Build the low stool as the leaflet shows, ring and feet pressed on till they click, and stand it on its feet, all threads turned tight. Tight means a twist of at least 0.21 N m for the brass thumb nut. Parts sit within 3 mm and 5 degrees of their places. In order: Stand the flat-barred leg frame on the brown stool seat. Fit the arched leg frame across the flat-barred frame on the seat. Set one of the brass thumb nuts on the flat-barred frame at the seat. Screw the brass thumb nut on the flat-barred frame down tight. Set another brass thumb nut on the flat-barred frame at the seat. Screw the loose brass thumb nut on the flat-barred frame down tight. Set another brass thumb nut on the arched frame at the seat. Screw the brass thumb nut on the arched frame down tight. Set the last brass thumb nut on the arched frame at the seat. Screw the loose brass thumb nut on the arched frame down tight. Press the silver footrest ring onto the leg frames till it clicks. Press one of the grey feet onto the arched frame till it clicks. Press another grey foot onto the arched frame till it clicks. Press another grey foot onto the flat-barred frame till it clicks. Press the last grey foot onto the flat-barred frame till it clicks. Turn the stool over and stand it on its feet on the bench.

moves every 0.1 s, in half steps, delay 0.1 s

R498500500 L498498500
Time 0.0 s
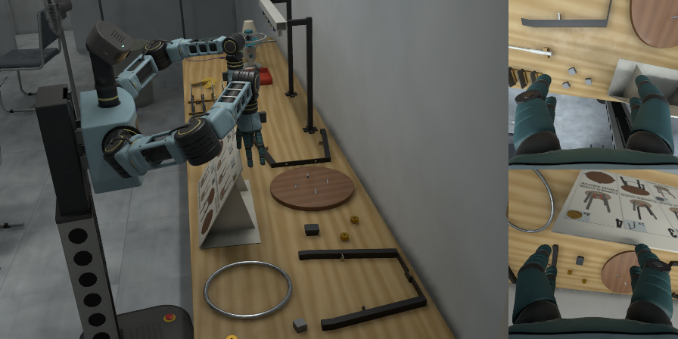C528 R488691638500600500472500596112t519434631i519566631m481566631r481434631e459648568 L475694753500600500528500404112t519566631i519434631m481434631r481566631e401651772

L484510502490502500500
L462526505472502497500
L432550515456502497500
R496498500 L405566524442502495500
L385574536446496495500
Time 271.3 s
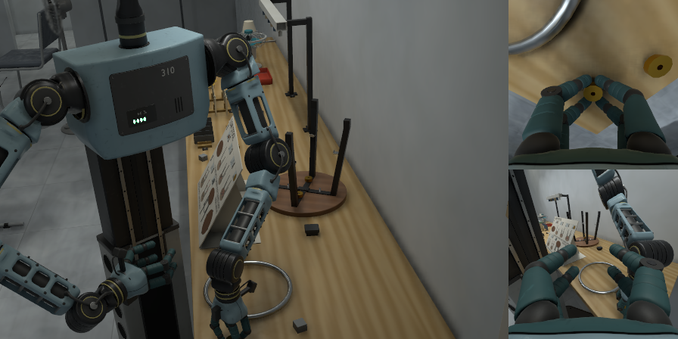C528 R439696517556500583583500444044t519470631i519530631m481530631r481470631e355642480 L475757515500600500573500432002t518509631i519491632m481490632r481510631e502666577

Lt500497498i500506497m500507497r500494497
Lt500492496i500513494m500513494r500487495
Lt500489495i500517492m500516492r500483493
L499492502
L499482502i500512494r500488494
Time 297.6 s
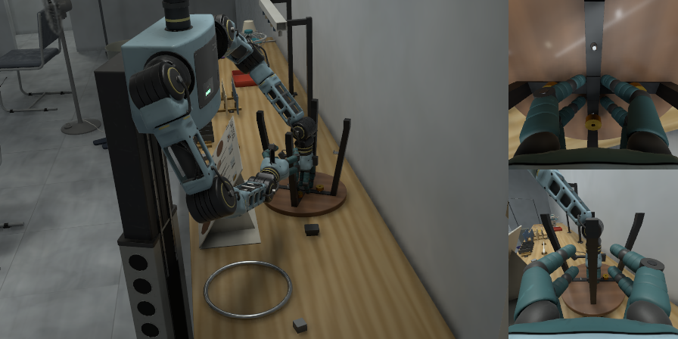C528 R515699647535500594594500465046t519469631i519531631m481531631r481469631e469668531 L531752693500600500535500594018t519517631i519483631m481481631r481518631e487639714

Lt500494497i500510496m500510496r500491496
Lt500489495i500517492m500516493r500484493
Lt500488495i500519492m500517493r500483493
Lt500491497i500516494m500513495r500487495
L497502499t500498500i500506498m500502500r500498500
Lt500499500i500504499m500502499r500497499
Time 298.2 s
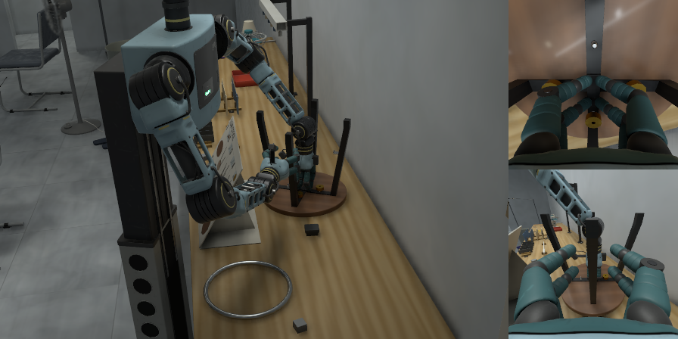C528 R515699647535500594594500465046t519469631i519531631m481531631r481469631e469668531 L532752693500600500535500594004t519510628i519490629m481490628r481510629e487639714

Li500505498m500503499r500495498
Lt500498499i500506497m500505498r500494497
hold
Lt500502500i500501499m500500499r500499499
Lt500509502i500491502m500491502r500508502
Lt500514503i500486503m500486503r500514503
Lt500515503i500484503m500484503r500516503
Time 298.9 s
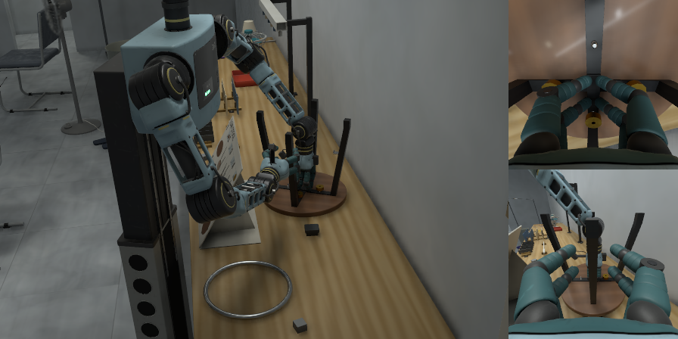C528 R515699647535500594594500465046t519469631i519531631m481531631r481469631e469668531 L532752693500600500535500594005t519511628i519490628m481490628r481510628e487639714

Li500485503m500490502
Lt500503500i500493500r500505500
Li500498500m500499500r500501500
Lt500499500i500501500
hold
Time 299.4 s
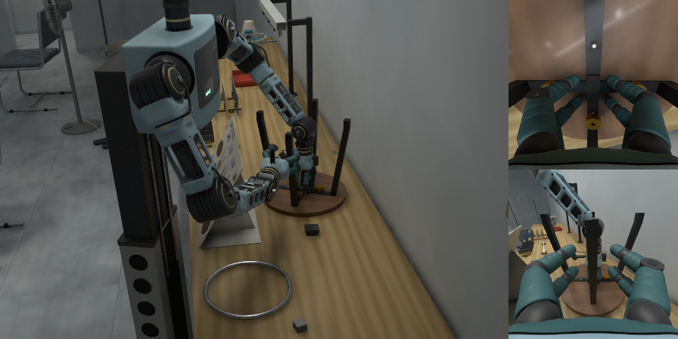C528 R515699647535500594594500465046t519469631i519531631m481531631r481469631e469668531 L532752693500600500535500594035t519525631i519474631m481475631r481525631e487639714

L501496497
L513490494502500504500
L527484487504500507500
L544482481506500513500
L556482477504500513500
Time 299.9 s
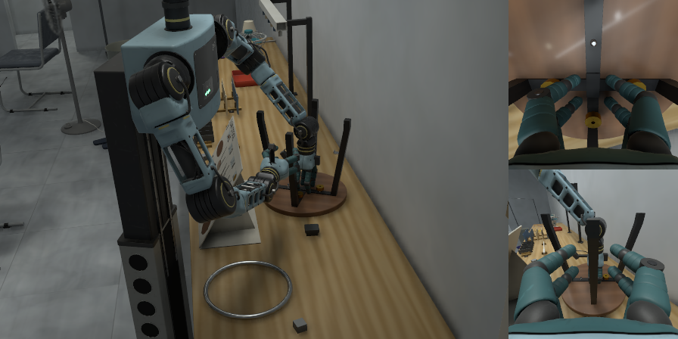C528 R514699648535500594594500465046t519469631i519531631m481531631r481469631e469668531 L534751693498600501535500594034t519525631i519475631m481476631r481525631e488639713

L540488481503500512500
hold
hold
hold
hold
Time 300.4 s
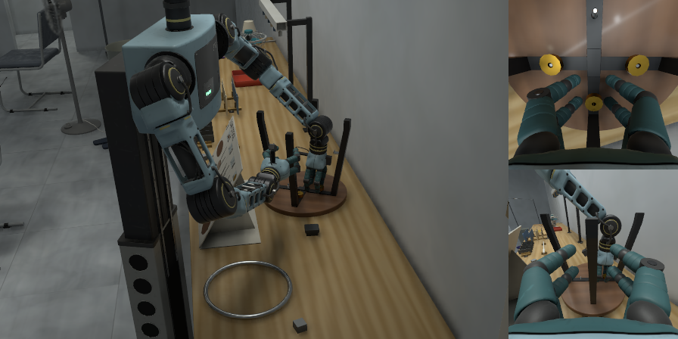C528 R515699647535500594594500465046t519469631i519531631m481531631r481469631e469668531 L540749690491600503535500594033t519525631i519475631m481476631r481525631e492643709

L499498498500494500500t500499500i500502500m500501500r500499500
R501500506 L501498493500468500500t500498499i500504499m500504499r500496499
R503498516 L501498488500438500500t500493498i500511497m500510497r500490497
R507498528 L499498485500412500500t500498499i500504499m500503499r500496499
R509498536 L499500485500400500500t500495499i500509498m500508498r500492498
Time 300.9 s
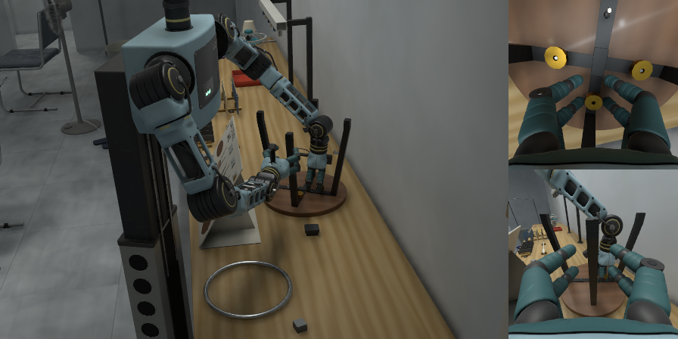C528 R515699649535500594594500465046t519469631i519531631m481531631r481469631e469668532 L540749689491600501516500599024t519521630i519481630m481480630r481521630e492643709

R510498539 L501500484500396500500t500493498i500511496m500512496r500487496
R510498539 L502500486500410500500t500490497i500515494m500516494r500484494
R509498536 L500498496500476500500i500511495r500484494
R509498531t500505500i500495500m500495500r500505500 L496498506500554500500i500506498
L494498514500614500500t500499500i500502500
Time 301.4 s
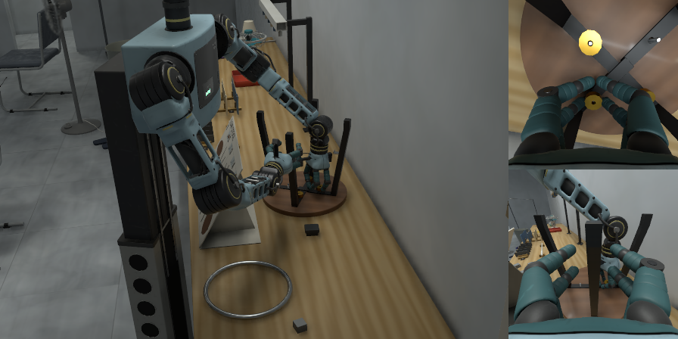C528 R518699657535500594594500465046t519469631i519531631m481531631r481469631e472668539 L541750687491600497466500594000t519511627i519495625m481481630r481519630e491645708

R501498511t500505500i500495500r500505500 L496498520500644500500
Rt500505500i500495500m500495500r500505500 L501498520502654499500
Rt500505500i500495500m500495500r500505500 L505498520502656499500m500515495
Rt500505500i500495500m500495500r500505500 L510498515502652499500
Rt500505500i500495500m500495500r500505500 L513498514500646500500
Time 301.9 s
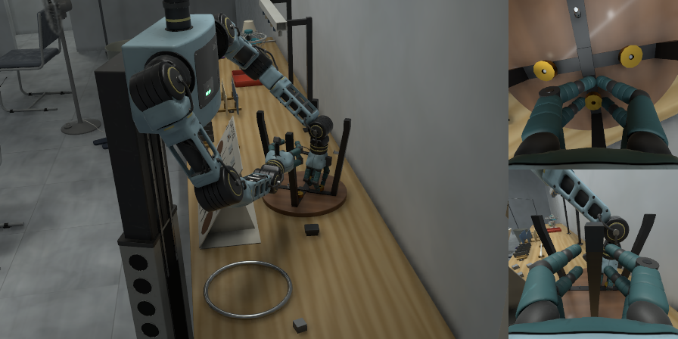C528 R518699659535500594594500465030t519477631i519523631m481523631r481477631e472668542 L541750691493600506559500581000t519511627i519496625m481482630r481519630e493643709

Rt500505500i500495500m500495500r500505500 L513498509500630500500t500502501i500496502m500511497r500488497
Rt500505500i500495500m500495500r500505500 L512498505500602500500t500506502i500490504m500504499r500495499
Rt500501500i500498500m500499500r500502500 L502498499500524500500t500508503i500485505m500499501r500500501
Rt500503499i500493498m500494498r500506498 L491498495500444500500t500507503m500499501r500501501
Rt500507497i500487495m500488495r500512495 L484500490502382499500
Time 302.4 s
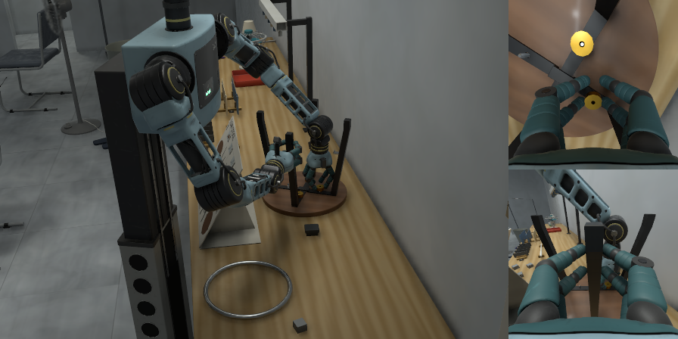C528 R518699659535500594594500465019t519483631i519519631m481519631r481482631e472668542 L544749693497600509596500529015t519517630i519486629m481480631r481520631e494641709

Rt500511495i500481492m500481492r500518492 L480500487502356499500
L482498482500348500500i500498501e496508497
L486498480500346500500r500499500
L490498476500344500500
L495498476500344500500t500495500i500505500
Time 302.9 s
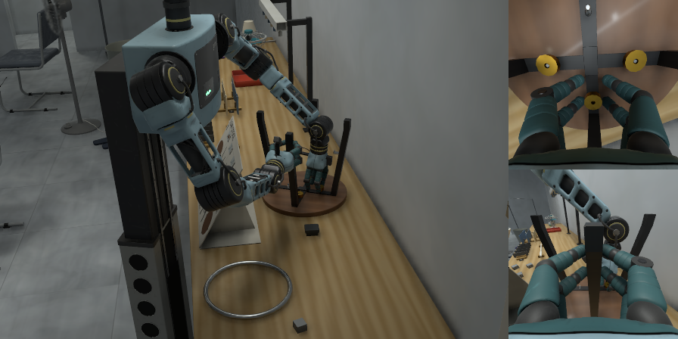C528 R518699659535500594594500465015t519485629i519516630m481516630r481485630e472668543 L541750690491600503530500595023t519520631i519480631m481479631r481521631e493643709

L499498476500342500500
L503498479500358500500t500499499i500502499m500502499r500497499
L501498488500438500500t500496498i500507497m500510497r500489497
L496498502500532500500t500493497i500513495m500517495r500482494
L494496514500608500500t500489496i500517493m500521492r500478491
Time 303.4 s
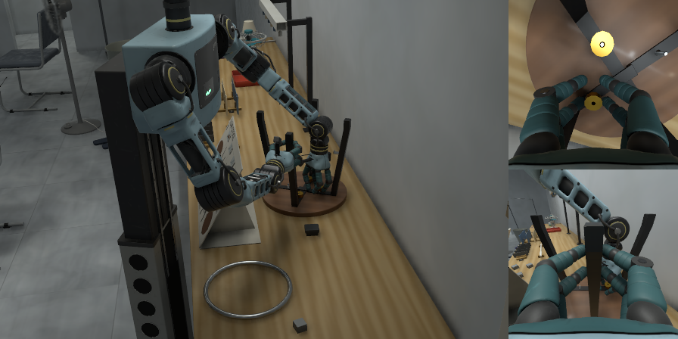C528 R518699659535500594594500465015t519485629i519516630m481516630r481485630e472668543 L541750686492600496449499586013t519515630i519486630m481480631r481520631e491645708

L494496519500642500500
L496498520500652500500t500496498i500507497
L501496520500654500500t499500500i500501500m500516494r500483494
L505496520500656500500t500506502i500491503m500506498r500493498
L511496517500656500500t500507503i500491504m500504499r500495499
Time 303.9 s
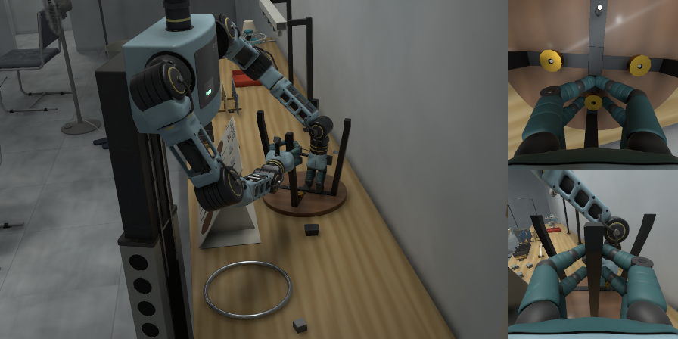C528 R518699659535500594594500465015t519485629i519516630m481516630r481485630e472668542 L541750690492600504540500592000t518509628i519495626m481482631r481519631e492643709

L513498514500658500500t500506502i500490503m500503499r500496499
L514498511502642499500t500506502i500492503m500501500r500498500
L505498502502562499500t500505501i500492502m500499500r500501500
L494498496502468499500
L484498490500394500500
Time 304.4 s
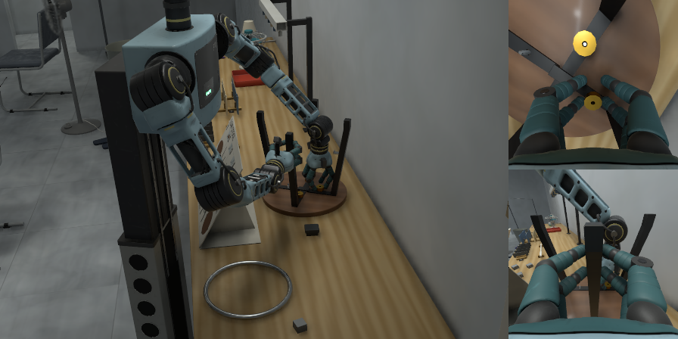C528 R518699659535500594594500465015t519485629i519516630m481516630r481485630e472668543 L544750693497600509595500531019t518518631i519483631m481480631r481520631e494641709

L480498486500358500500t500501500m500501500
L482498482500348500500r500499500
L486498480500348500500
L489498478500352500500
L496498478500360500500t500495500i500505500m500506500
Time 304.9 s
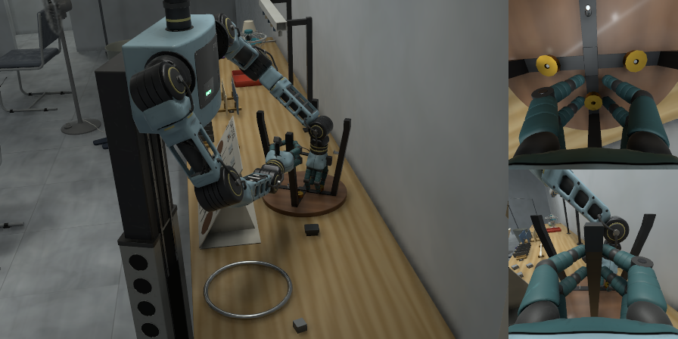C528 R518699659535500594594500465015t519485629i519516630m481516630r481485630e472668543 L541750690491600503530500595023t519520631i519480631m481480631r481521632e492643709

L499498480500372500500t500497499i500506498m500506498r500494498e496506497
L503498483500386500500t500493498i500512496m500513496r500487496
L501498488500420500500t500491496i500516493m500519492r500479492
Lt500491496i500515493m500519492r500479492
L498496496i500510495m500519492r500480492
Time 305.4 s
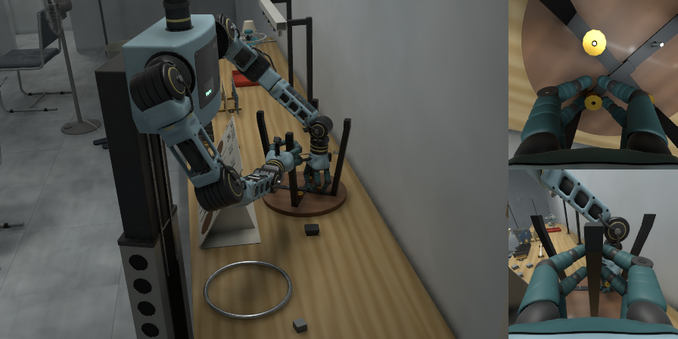C528 R518699659535500594594500465015t519485629i519516630m481516630r481485630e472668543 L541750687491600496455500589001t519511628i519493627m481482631r481519631e491645708

Li500504498
Lt500504501i500495502m500510496r500489496
Lt500507503i500489505m500504499r500496499
L496496502500526500500t500507503i500490504
L493498508500570500500t500500501i500499500m500511496r500489496
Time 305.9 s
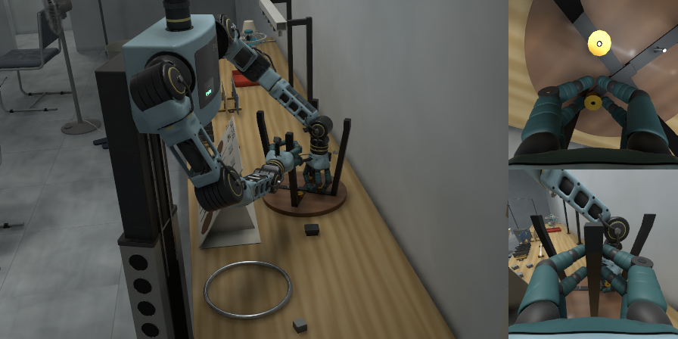C528 R518699659535500594594500465015t519485629i519516630m481516630r481485630e472668542 L541750687491600496451500587007t519514629i519491628m481481631r481519631e491645708

L494498514500614500500t500493497i500510495m500519492r500481492
L494498519500642500500t500491496i500513494m500520492r500480492
L499498521500652500500t500494497i500509496
L503498521500656500500
L507498519500654500500t500504502i500495503m500510497r500489497
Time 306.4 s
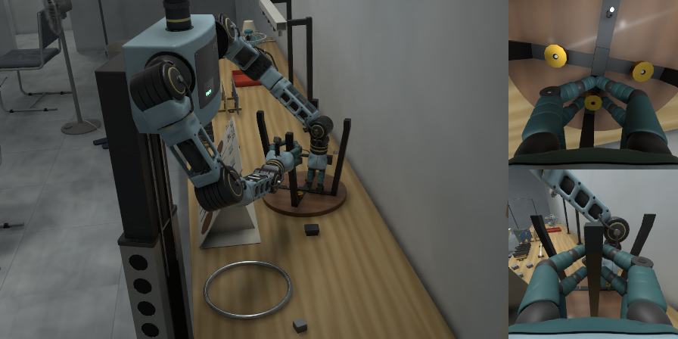C528 R518699659535500594594500465015t519485629i519516630m481516630r481485630e472668542 L541750690491600503529500596000t519509627i519496625m481482631r481519631e492643709

L510498515500650500500t500508503i500490505m500504499r500496499
L512496512500638500500i500490504
L512498507500622500500t500506502i500490503m500502499r500498499
L505498502500566500500t500504501i500492502m500501500r500500499
L496498497502484499500t500503501i500493502m500499500r500501500
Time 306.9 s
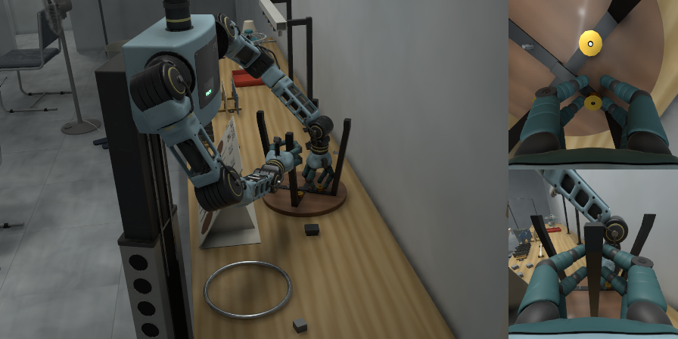C528 R518699659535500594594500465015t519485629i519516630m481516630r481485630e472668543 L543750693497600509595501531015t519517630i519486630m481480631r481520631e494642709

Rt500508497i500482492r500515494 L485498492502410499500
L480498487500366500500r500499500
L482498482500348500500i500499500m500501500r500499500
L484498481500346500500
L488498479500346500500
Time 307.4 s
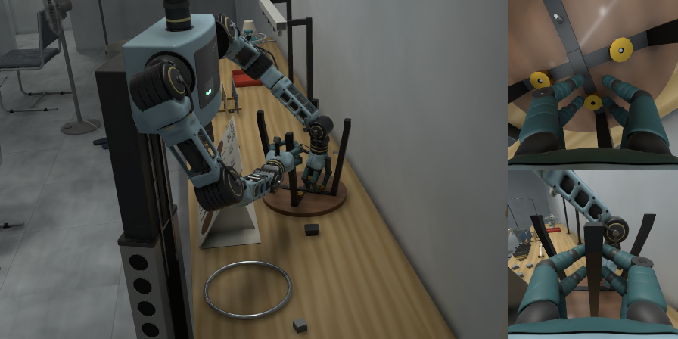C528 R518699659535500594594500465015t519485630i519516630m481516630r481485630e472668542 L541750691492600505557500582023t519519631i519480631m481479631r481521631e493643709

L491498478500344500500
L497498475500344500500t500495500i500505500r500495500
L504498476500342500500t500499499i500503499m500503499r500498499
L503498483500394500500t500495498i500508497m500510497r500491497
L498498496500486500500t500492496i500513494m500517494r500485494
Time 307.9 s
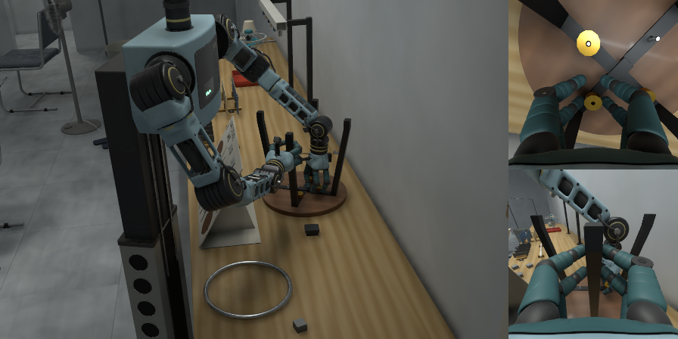C528 R518699659535500594594500465015t519485630i519516630m481516630r481485630e472668542 L541750687492600496456500590017t519517631i519483631m481480631r481520631e490645708

L494496510500574500500t500489496i500517493m500520492r500480492
L493496517500628500500t500492497
L494496521500648500500i500507497m500519492
L499496521500654500500t500501500i500501500m500515494r500485494
L503496521502654499500t500507503i500491504m500505499r500495499
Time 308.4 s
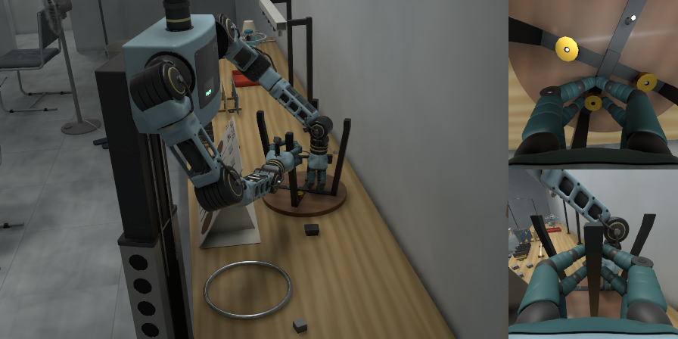C528 R518699659535500594594500465015t519485630i519516630m481516630r481485630e472668542 L540750689490600499498500600000t519508627i519496626m481482631r481518631e491644708

L509496518502656499500t500507503i500490504m500504499r500496499e517484503
L512496514500658500500t500506502m500504499r500497499
L517498512500658500500t500504501i500493502m500502499r500498499
L512498505500606500500t500504501i500493502m500500499r500499500
L500498500500514500500t500504501i500494501m500499500r500501500
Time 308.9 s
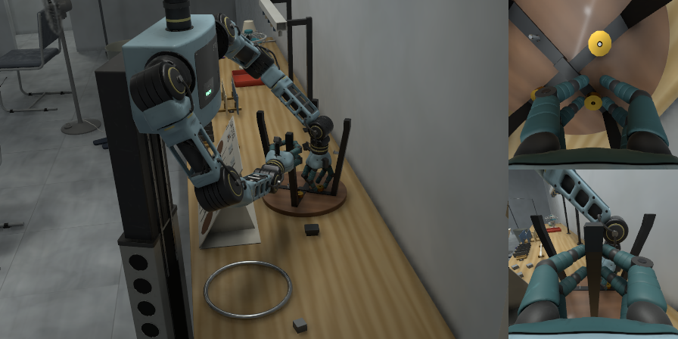C528 R518699659535500594594500465015t519485630i519516630m481516630r481485630e472668542 L543750693496600508591501541015t519517630i519486630m481480631r481520631e494642709

L488498493500426500500r500501500
L480498487500372500500m500501500r500499500
L480498483502350499500r500499500
L484498481502346499500r500499500
L488498479500350500500
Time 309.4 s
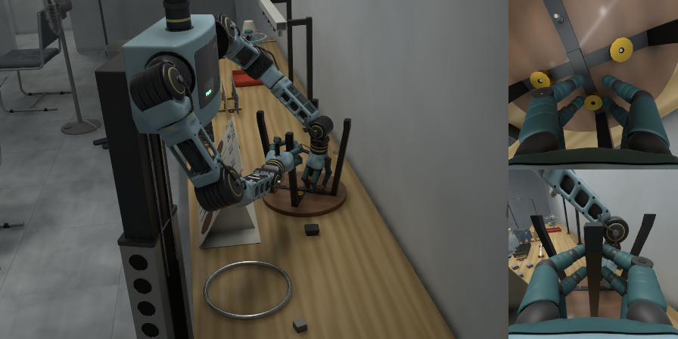C528 R518699659535500594594500465015t519485630i519516630m481516630r481485630e472668542 L541750691492600505557500582023t519520631i519481631m481479631r481521631e493643709

L492498479500356500500
L497496479500366500500t500495500i500504500m500506500r500494500
L502498481500376500500m500501500r500499500
L502498486500404500500t500498500i500502500m500502499r500498499
L502498490500440500500t500499499i500504499m500507498r500493498
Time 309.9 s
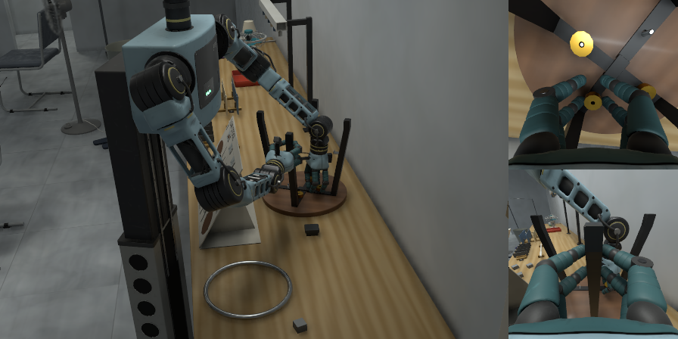C528 R518699659535500594594500465015t519485630i519516630m481516630r481485630e472668542 L541750687491600497467500594016t519516631i519483631m481480632r481520632e491645709

Lt500495497i500509496m500514495r500486495
L498498496500490500500t500490495i500516493m500520492r500480492
Lt500491496m500520492r500480492
Lr500480492
L496496500500508500500i500504498
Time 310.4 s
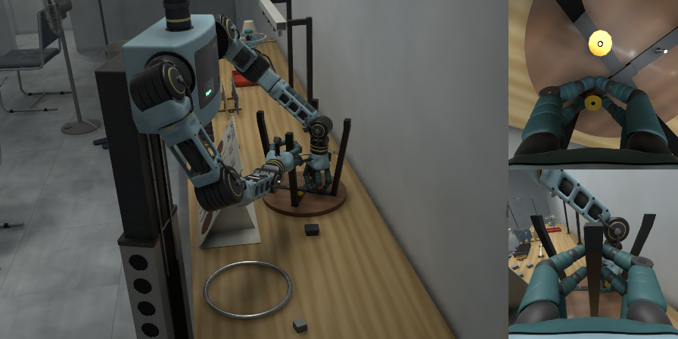C528 R518699659535500594594500465015t519485630i519516630m481516630r481485630e472668542 L541750686491600495450500587000t519509627i519496626m481482631r481518631e490645708

L494498505500548500500t500504502i500495502m500510496r500489496
L492498511499594498500t500507503i500490504m500504499r500495499
L493498517499632498500t500507503
L494498521499650498500t500501500i500499500m500511496r500488496
L501498520500656500500t500493497i500510495m500519492r500481492
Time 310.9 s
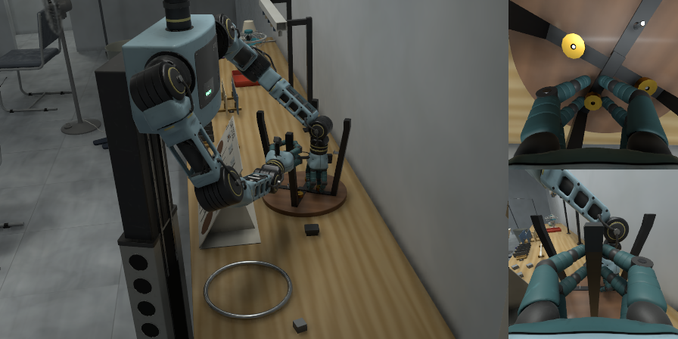C528 R518699659535500594594500465015t519485630i519516630m481516630r481485630e472668542 L540750689491600499497501600011t519515630i519488629m481481631r481519631e491644709

L505498520502656499500t500491497i500512495m500520492r500480492
L510498515502652499500
L511498513500644500500t500497499i500504498
L512498510500630500500t500501500i500499500m500514495r500485494
L509498505500602500500t500507502i500491503m500505498r500494498
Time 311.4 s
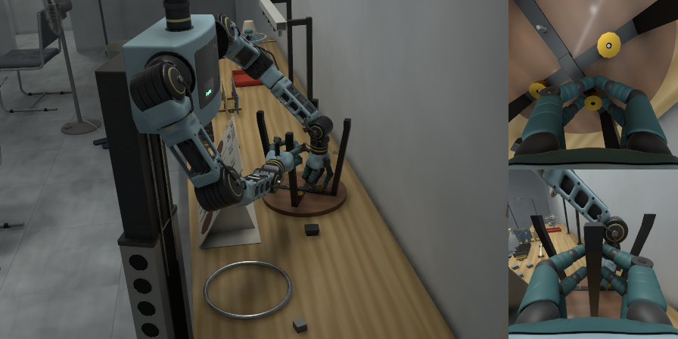C528 R518699659535500594594500465015t519485630i519516630m481516630r481485630e472668542 L542750692494600507580500561000t519508628i519496626m481482631r481518631e493642709

L500498500502526499500t500511503i500486505m500499500r500501500
L488498495502444499500i500486505m500499500r500501500
L482498491500384500500e498504496
L481498485500356500500t500502501
L484496481500348500500
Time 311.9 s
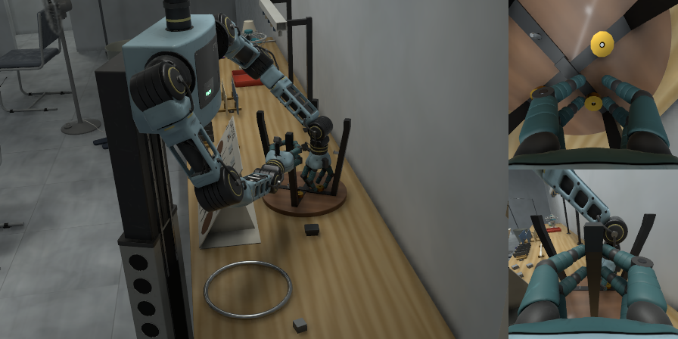C528 R518699659535500594594500465015t519485630i519516630m481516630r481485630e472668542 L542750692494600507580500560022t519519631i519481631m481480631r481521631e493642709

L487496478500346500500m500501500
L489498478500344500500
L495498476500344500500t500495500i500505500m500505500r500494500
L499498476500342500500t500498499i500503499m500502499r500497499
L505498478500358500500t500495498i500509497m500509497r500491497
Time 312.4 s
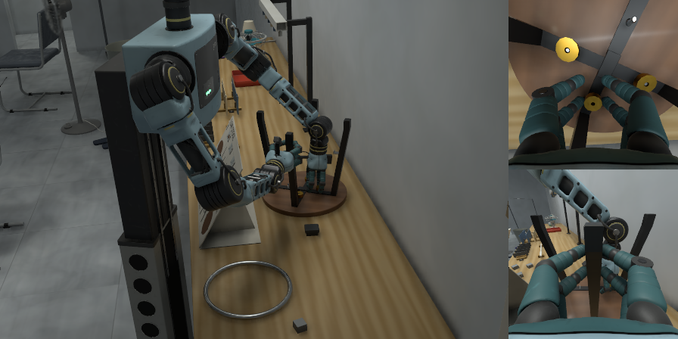C528 R518699659535500594594500465015t519485630i519516630m481516630r481485630e472668543 L540750688491600499486500599019t519518631i519482631m481480631r481520632e491644709

L500498491500438500500t500492496i500514494m500515494r500485494
Rt500507498 L497498504500532500500t500490496i500517493m500519492r500480492
L494498514500606500500i500512495m500519493r500481492
L494496519500642500500
L497496521500652500500t500500501i500499500m500514495r500485494
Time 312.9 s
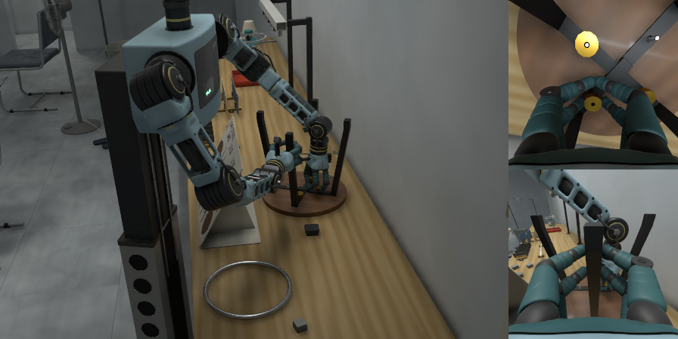C528 R518699659535500594594500465015t519485630i519516630m481516630r481485630e472668543 L540750688491600498477500597000t519509627i519496626m481482630r481518631e491645708

L502496521500654500500t500507503i500490504m500504499r500496499
L507496519500656500500i500489504m500503499r500497499
L511496517500656500500
L515498513500658500500t500503501i500494502m500503499r500497499
L513498509500642500500t500503501i500495502m500501500r500499500
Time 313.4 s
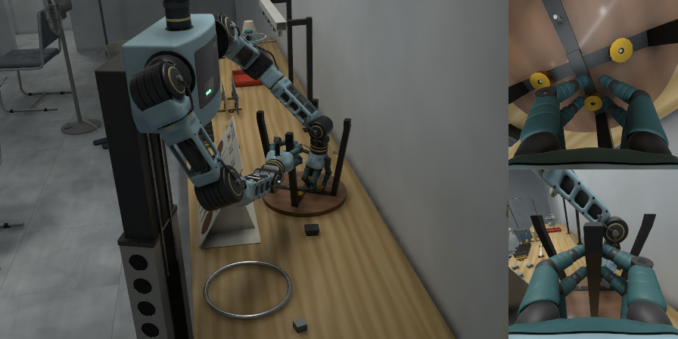C528 R518699659535500594594500465015t519485630i519516630m481516630r481485630e472668543 L542750692493600506574501567013t519515630i519486629m481481631r481519631e493643709

L505498502500562500500t500504501i500495501m500500501r500501500
L494498496502468499500i500496501
L484498490502394499500r500499500
L481498485502358499500
L482498482500348500500i500499500m500501499r500499500
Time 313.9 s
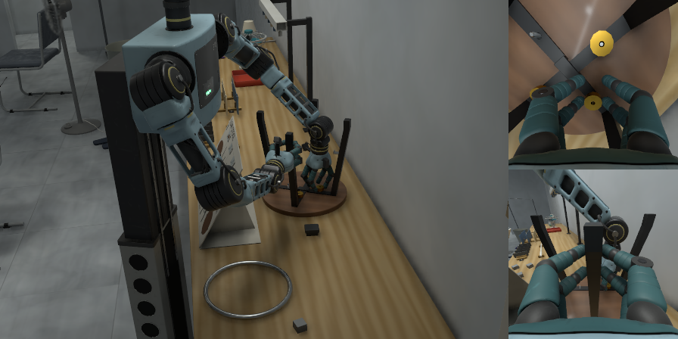C528 R518699659535500594594500465015t519485630i519516630m481516630r481485630e472668543 L542750692494600507580500560022t519519631i519481631m481480632r481521631e494642709

L486498480500348500500
L489498478500352500500e493506499
L494498478500360500500t500495500i500505500m500506499r500494499
L499498480500372500500t500496499i500505499m500506498r500494498
L503498483500388500500t500493497i500511496m500513496r500487496
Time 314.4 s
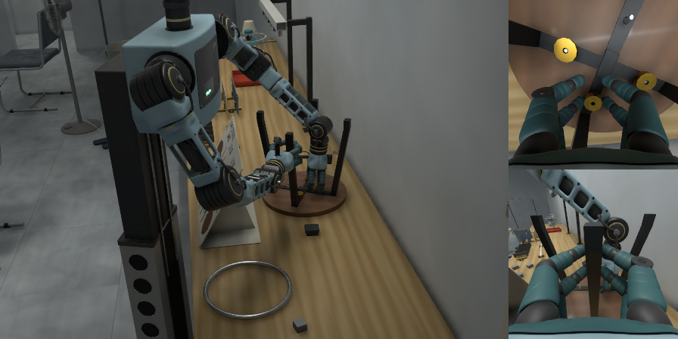C528 R518699659535500594594500465015t519485630i519516630m481516630r481485630e472668543 L540750688491600499491500600019t519517631i519482631m481480631r481520631e492644709

L501498488500420500500t500490495i500516493m500519492r500481492
Lt500491496i500515493m500520492r500480492
Li500510496m500520492
Lt500498499i500504498
Lt500504502i500495503m500511497r500490497
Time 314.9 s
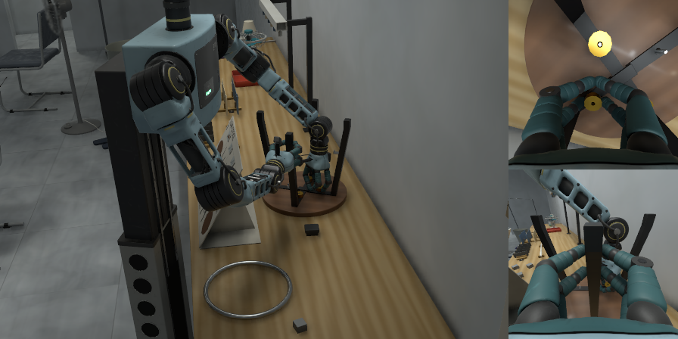C528 R518699659535500594594500465015t519485630i519516630m481516630r481485630e472668543 L541750686492600495450500586000t519508627i519496626m481481631r481519631e491645708

Lt500507503i500489504m500505499r500496499
L496496502500526500500i500490504
L495498509500572500500t501500500i500499500m500512496r500489496
L495498516500616500500t500493497i500510496m500519493r500481493
L496498520502644499500t500492496i500513494m500520492r500480492
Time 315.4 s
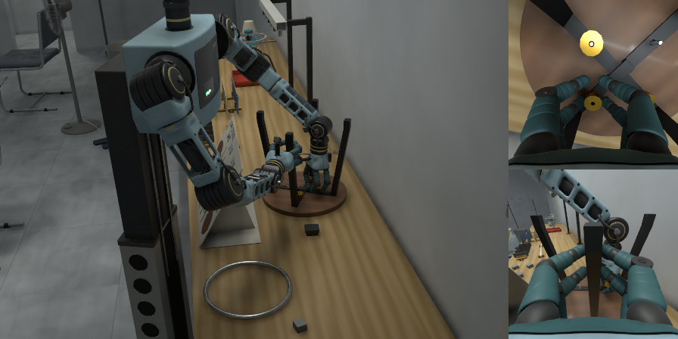C528 R518699659535500594594500465015t519485630i519516630m481516630r481485630e472668543 L541750687491600497468500595009t519513629i519488629m481481631r481519631e491645708

L499498521502654499500
L503498521500658500500t500498499i500505498
L509498518500656500500t500504502i500495502m500511496r500490497
L512496514500650500500t500507503i500489504m500504499r500497499
L512496512500638500500t500507503
